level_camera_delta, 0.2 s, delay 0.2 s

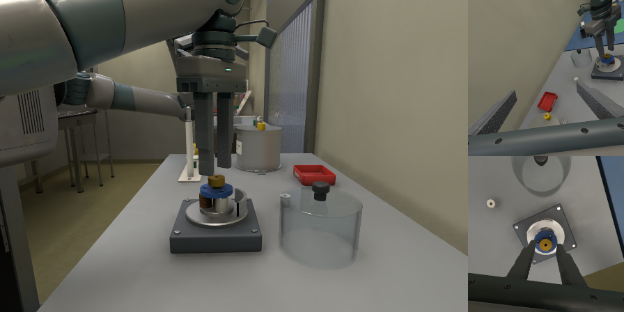R -30 117 443, 0 100 0, -50 0 -87, 44. L -19 -84 806, 69 44 -58, -73 37 -58, 128. Base. Camera 1088, 0 22 97, 100 0 0

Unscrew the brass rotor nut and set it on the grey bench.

R501525500500500500500 L500500500 B500500500
